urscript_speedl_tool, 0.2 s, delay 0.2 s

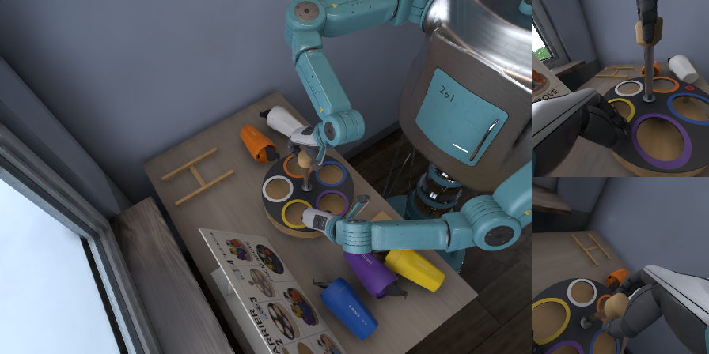R 12 796 568, 0 100 -1, -68 1 74, 53, tips 15 13 124, 21 80 125, 4 80 125. L 44 934 466, 13 87 48, 96 1 -27, 0, tips 14 -38 124, 21 -48 125, 5 -47 123. Base. Camera 1015, -10 83 54, 99 12 0

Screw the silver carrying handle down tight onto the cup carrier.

speedl(in_tool([-0.001, -0.003, 0.001, 0.00, -0.01, -1.93]), a=5) # right
rq_move(114) # right
set_thumb([0.000, 0.000, 0.000]) # right
set_index([0.000, 0.000, 0.000]) # right
set_middle([0.000, 0.000, 0.000]) # right
speedl(in_tool([0.000, 0.000, 0.000, 0.00, 0.00, 0.00]), a=5) # left
rq_move(255) # left
set_thumb([0.000, 0.000, 0.000]) # left
set_index([0.000, 0.000, 0.000]) # left
set_middle([0.000, 0.000, 0.000]) # left
set_base([0.000, 0.000, 0.00])
